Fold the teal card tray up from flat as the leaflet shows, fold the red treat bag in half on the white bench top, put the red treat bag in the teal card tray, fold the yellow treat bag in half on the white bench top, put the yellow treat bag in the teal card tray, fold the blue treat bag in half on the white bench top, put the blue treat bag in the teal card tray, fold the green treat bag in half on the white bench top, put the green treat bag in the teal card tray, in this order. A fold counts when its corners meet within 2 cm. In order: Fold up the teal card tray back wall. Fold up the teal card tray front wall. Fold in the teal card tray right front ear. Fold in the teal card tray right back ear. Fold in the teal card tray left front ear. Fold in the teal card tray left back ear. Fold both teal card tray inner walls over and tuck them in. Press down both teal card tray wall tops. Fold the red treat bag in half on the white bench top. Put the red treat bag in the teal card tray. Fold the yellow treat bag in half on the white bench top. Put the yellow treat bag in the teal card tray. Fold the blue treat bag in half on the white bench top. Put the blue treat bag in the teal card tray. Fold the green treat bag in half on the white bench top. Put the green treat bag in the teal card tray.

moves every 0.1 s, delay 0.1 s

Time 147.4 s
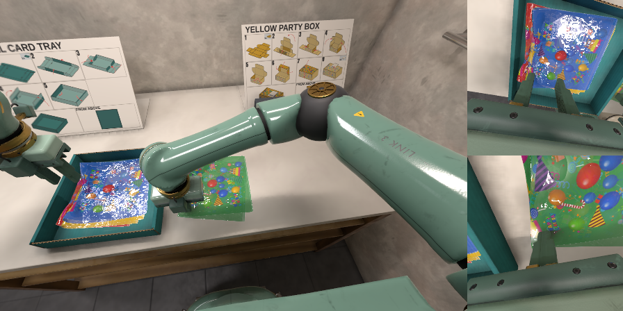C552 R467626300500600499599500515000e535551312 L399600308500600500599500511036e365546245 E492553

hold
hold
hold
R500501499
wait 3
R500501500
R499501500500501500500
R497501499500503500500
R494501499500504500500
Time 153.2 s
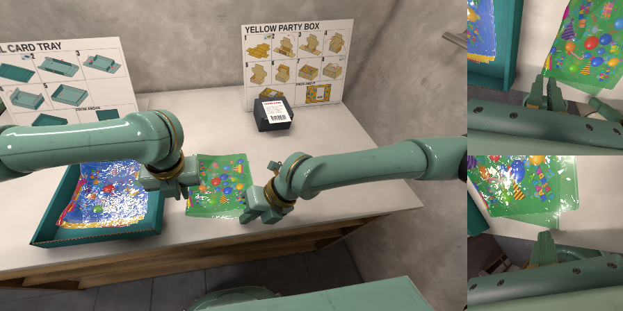C552 R504623291448585488584553509000e604563298 L471612302499600499599501514000e401556288 E492553

L515538498
L505526499
hold
hold
hold
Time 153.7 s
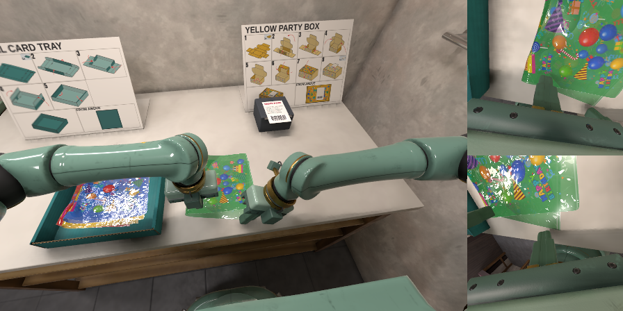C552 R504623292448585488584553509000e604563298 L475623301500600499599500515000e405565288 E492553

hold
hold
hold
L499500499
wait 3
R500501500 L500503500
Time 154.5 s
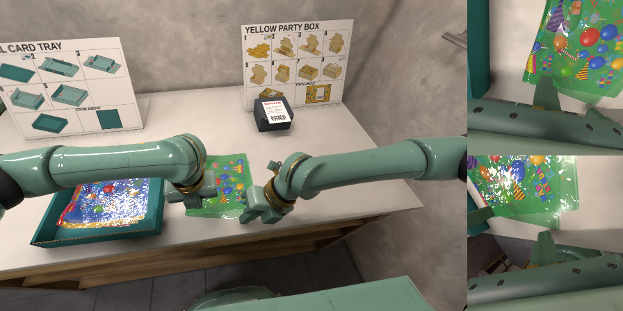C552 R504623292448585488584553509000e604563298 L475623301500600499599500515000e405565287 E492553

R500505500 L500510500
R500507500 L500513500
R500506500 L500512500
R500505499 L500508499
R500503499 L500504499
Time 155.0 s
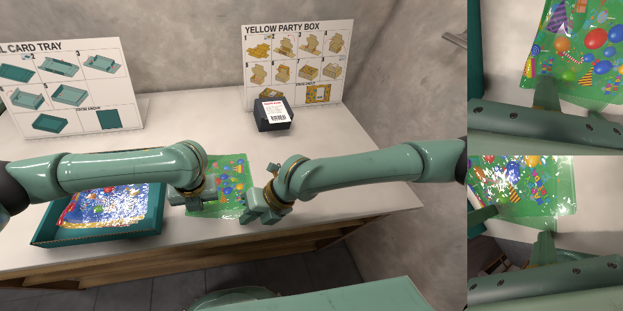C552 R504626292448585488584553510000e603565297 L475629301500600499599500515000e405568286 E492553

hold
R500502500
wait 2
R500503499
hold
L498502499500501500500
R500504499 L497502499500502500500
L495502499500504501500
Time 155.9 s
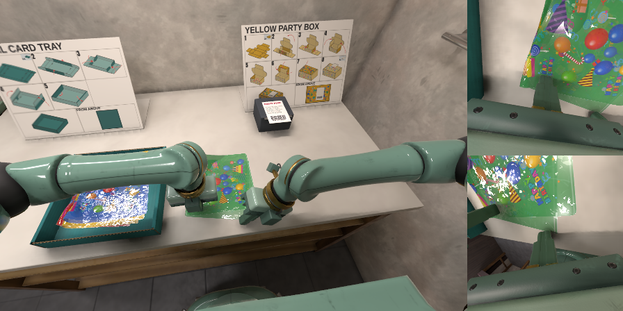C552 R504626292448585489584553510000e604565297 L474629301500600500599500513000e404569286 E492553

L492502499500505501500
L491502498500506500500
L491502498500506500500
L490502499500506500500
L490502499500507500500
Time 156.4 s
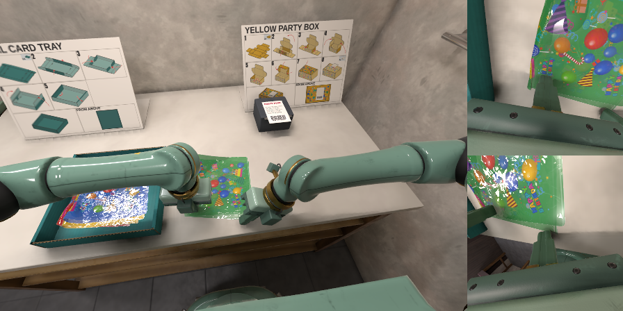C552 R504626292448584489584553510000e604565297 L470629301500600500600500502000e401568284 E492553

L491502499500506501500
L492502499500505501500
hold
hold
hold
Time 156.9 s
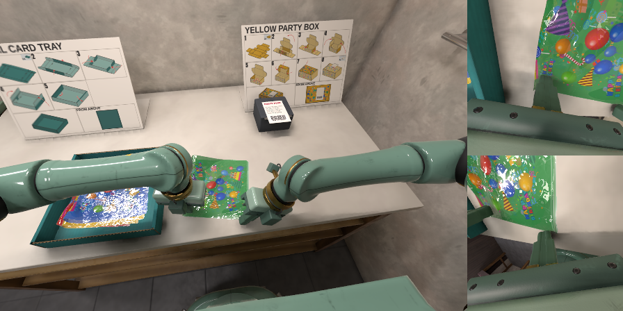C552 R504626292448584489584553510000e604565297 L468629300500600500600500495000e398568282 E492553

hold
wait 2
L497502500500501503500
L495501500499501505510
L494501500499500504509
L495502500500500502509
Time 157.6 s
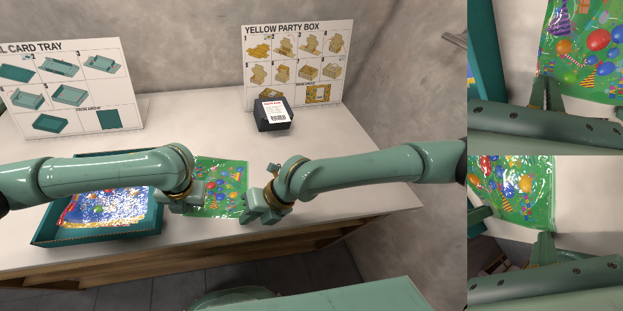C552 R504626292448584489584553510000e604565297 L466629301496600500600504495008e399567283 E492553

L495502500
L495502500500500500512
L497502500
L498502499
L498502499500500498500
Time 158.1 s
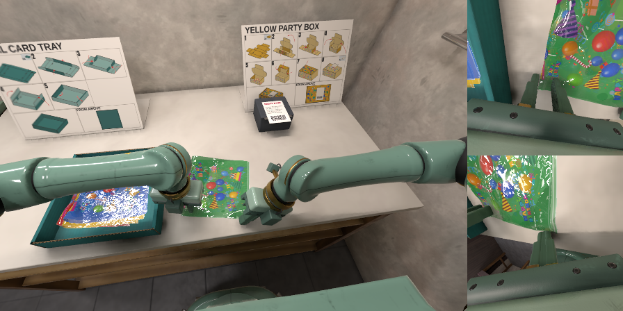C552 R504626292448584489584553510000e604565297 L465629301496600500600504494023e398567282 E492553

L499502500500500496500
L499502500
R501501500 L499500500
R505489500501500497500 L501488501
R512475501502501495500 L502474505
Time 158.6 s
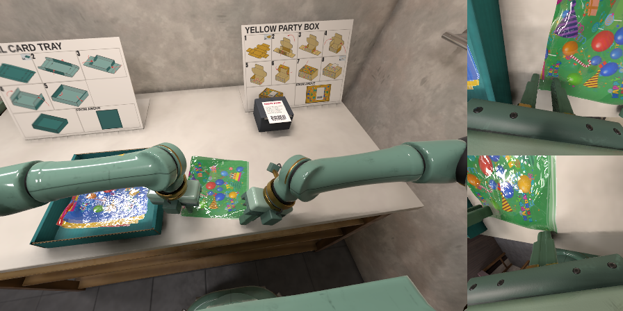C552 R505624292449586489585552510000e604564297 L465627301500600500600500495022e396566281 E492553

R528471505503502492500 L502468519
R542475510504502489526 L501470535500500500486
R548477516504501487500 L501481547e513490512
R548478521503500485536 L501493552500500500490e519500512
R545479526502500484500 L500500553
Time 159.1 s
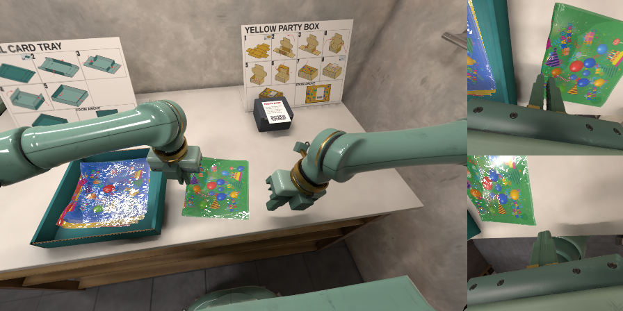C552 R526610299468595497594532511000e615547293 L466615321500600500600500495000e402558288 E492553

R540482529501500484500 L499501550
R524489519500500489500 L500501531
R508496506 L500501510501500500500
hold
hold
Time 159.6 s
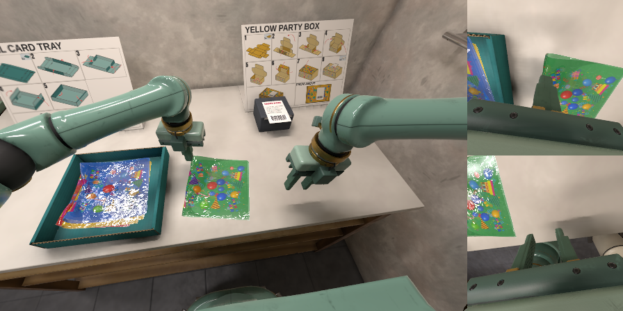C552 R537605306483598498598518511036e617541292 L465615335500600500600500495000e408558291 E492553

hold
hold
hold
L503511502
L506523505500499500500
L504523505
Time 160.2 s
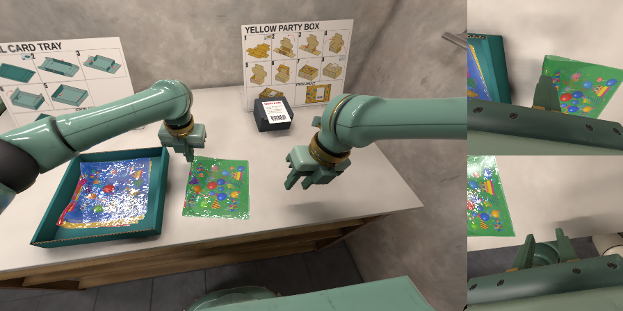C552 R537605306483598498598517511036e617541292 L467620336500600500600500495000e411562291 E492553

L500517502
L496514500
L495512499
L496509500
L498507500
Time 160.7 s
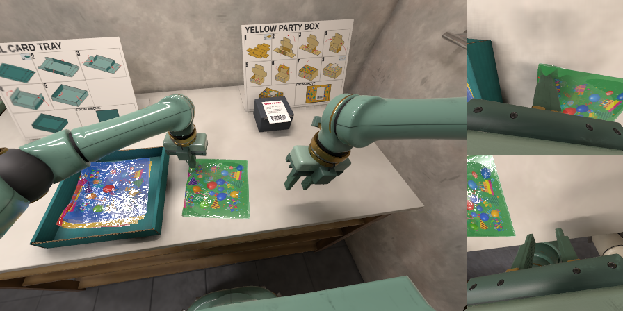C552 R537605306483598498598517511036e617541292 L465628337500600500600500495000e411566290 E492553

hold
L500499499
L500490499
L500478497500500500517
R500499500 L498469486
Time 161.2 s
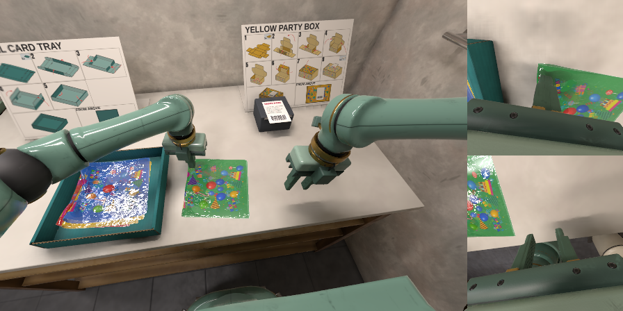C552 R537605306483598498598517511036e617541292 L465624336500600500600500495003e410564290 E492553

L497468473500500500533
L495478461
L495490457
L497497471
hold
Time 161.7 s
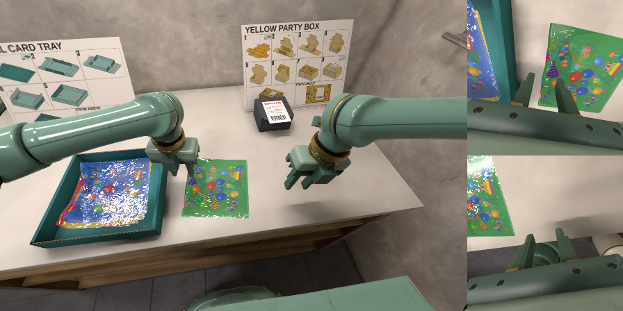C552 R537605307483598498598517511036e617541292 L463614319500600501600500495036e399558287 E492553

hold
hold
L499515498500498500494e502514496
L498530498500496500500
L498532499500497500500
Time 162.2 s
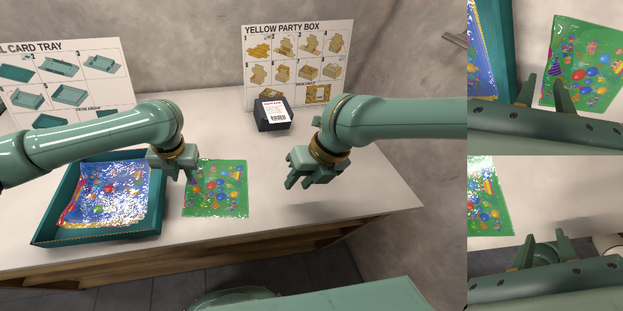C552 R537605307483598498598517511036e617541292 L463621318500600500600500499030e399563285 E492553

L499525499
L500513499
hold
L500500500
L500500500500500500485
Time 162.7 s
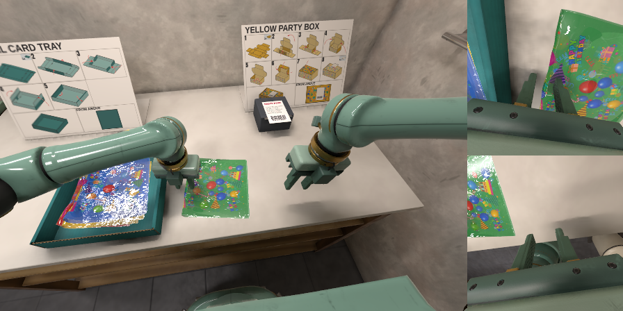C552 R537605307483598498598517511036e617541292 L462628318500600500600500499030e400567284 E492553

hold
hold
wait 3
L500500499500499500485
hold
L500499499500500500500
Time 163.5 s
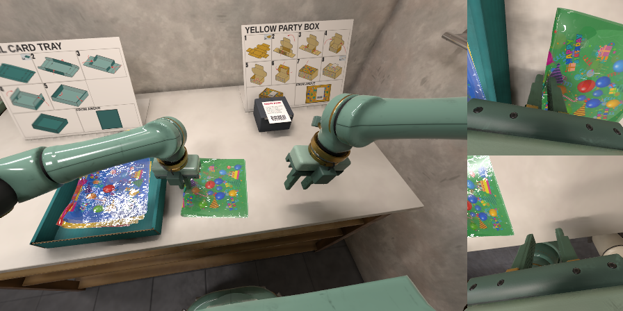C552 R537605307483598498598517511036e617541292 L463628318500600500600500500002e400567284 E492553

hold
hold
L500500500
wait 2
L497478499
L493457499
L484453499
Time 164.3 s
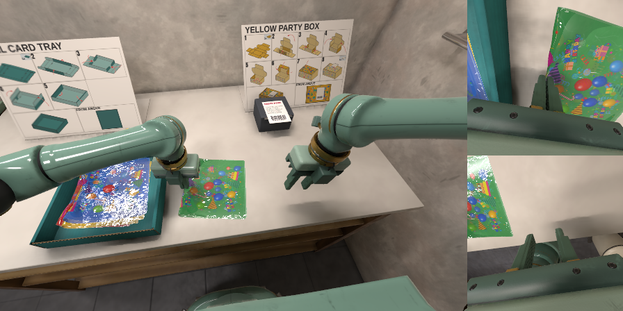C552 R537605307483598498598517511036e617541292 L462622318500600501600500500002e397561284 E492553

L473459499
L462471499
L454483498
L450491497e469497471
L449497495
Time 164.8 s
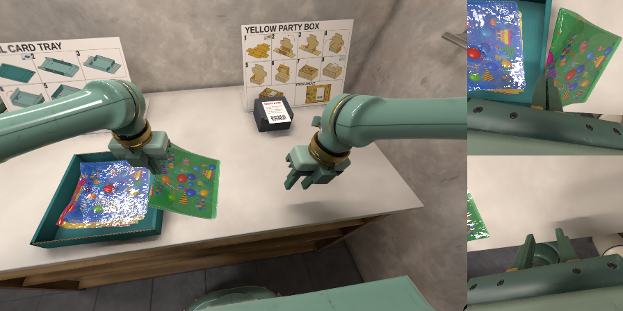C552 R537605307483598498598517511036e617541292 L443605318500600500600500500002e382552274 E492553

L449500495
L450501494500499500500
L451506494500498501500
L452511495500498501500
L456521495500498500500
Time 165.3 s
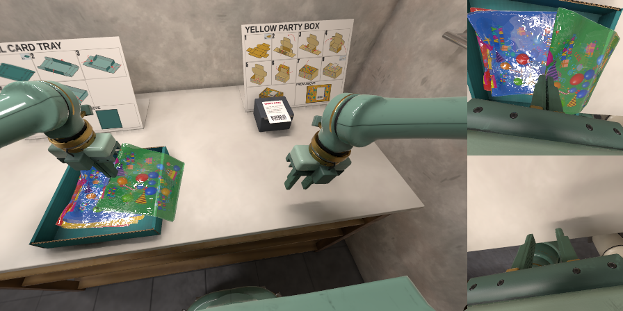C552 R537605307483598498598517511036e617541292 L415607315500600500600500502002e370551256 E492553

L462528495500498500500
L470526496
L477520497501499501500
L481518498
L484518498500499500500
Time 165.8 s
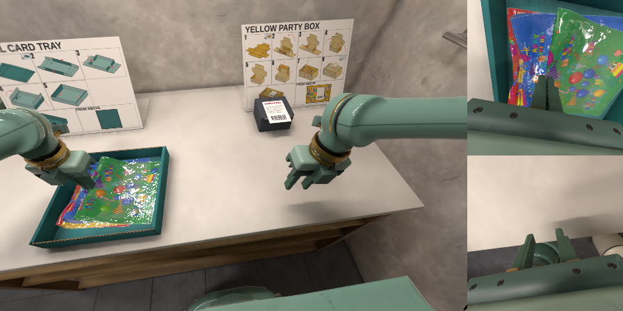C552 R537605307483598498598517511036e617541292 L397620313499600500600501504002e367554248 E492553

L491511498
L497503499
hold
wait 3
L501499500
hold
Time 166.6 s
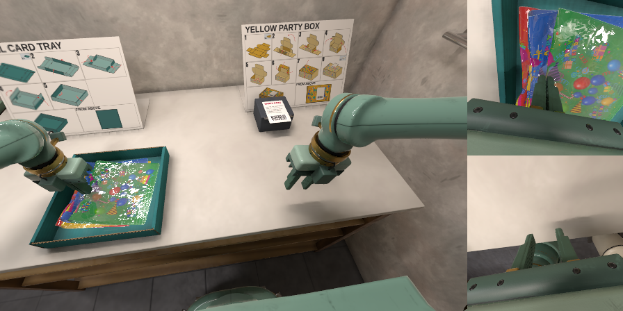C552 R537605307483598498598517511036e617541292 L394624312500600500600500505002e367555247 E492553

hold
hold
L499499499500500500511
L497495499
L498479500
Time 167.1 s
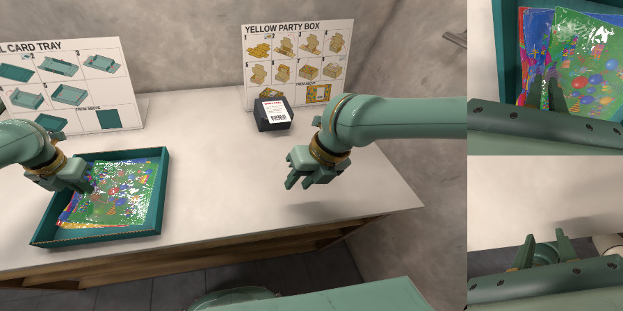C552 R537605307483598498598517511036e617541292 L393623312500600500600500505013e367554247 E492553

L502464499500500500514
L509460493500499500500
L516464486500499500509
L523471481500499500500
L527477477500499500515
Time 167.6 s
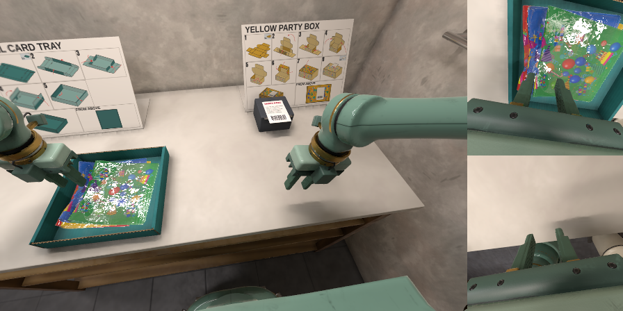C552 R537605307483598498598517511036e617541292 L400604307499600501600501506036e365547244 E492553

L530481474499498500500
L532483473499498500519
L533486473499498500500
L531489474499497499500
L520493484
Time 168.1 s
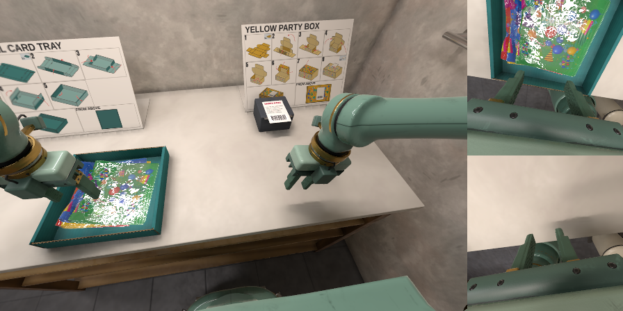C552 R537605307483598498598517511036e617541292 L417595293499600501599501511070e364544244 E492553

L507498494
hold
hold
L500500500500500500500
hold
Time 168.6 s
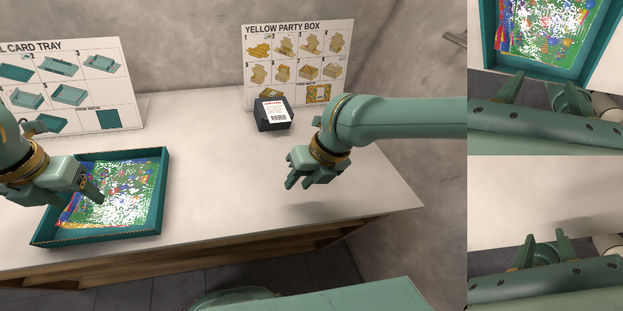C552 R537605307483598498598517511036e617541292 L419595292500600500599500511070e364544244 E492553

hold
hold
hold
hold
L500499499
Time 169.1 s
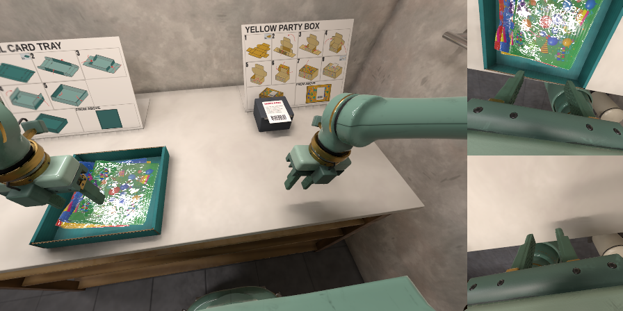C552 R537605307483598498598517511036e617541292 L419595292500600500599500511070e364544244 E492553

done
